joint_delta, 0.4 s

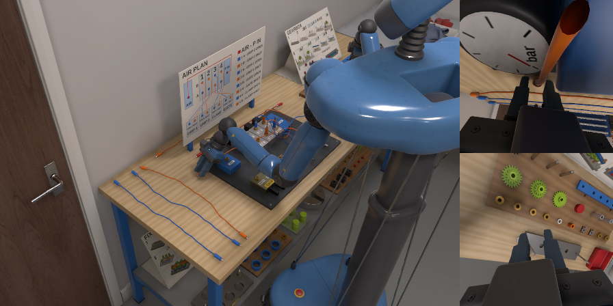R joints 10 44 86 -2 -109 -75, 694 -330 240, 34 -9 -94, 84 -42 34, 24. L joints 24 10 94 -37 -96 -106, 426 513 22, -16 59 -79, -97 -25 1, 24. Torso joints 695. Base. Camera -837 858 1279, 70 -26 -66, -34 -94 2

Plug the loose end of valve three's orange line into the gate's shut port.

L500499495500504504476 B500500500
